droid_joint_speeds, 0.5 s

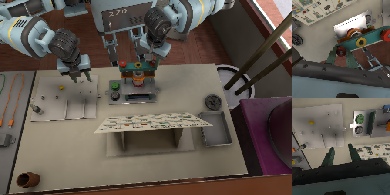R joints 133 63 -100 120 -80 91 63, 420 -298 213, 0 0 -100, 11 99 0, 44. L joints 130 14 -93 95 106 -90 29, 456 9 249, 0 0 -100, -77 -64 0, 29. Torso joints 431. Base. Camera 883 -199 866, -40 18 -90, 33 94 4

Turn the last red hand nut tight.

[0.01, 0.00, 0.01, 0.00, 0.01, 0.01, 0.00, 0.60, 0.00, 0.00, 0.01, 0.00, 0.00, -0.01, -0.17, 1.00, -0.003, 0.000, 0.000, 0.000]
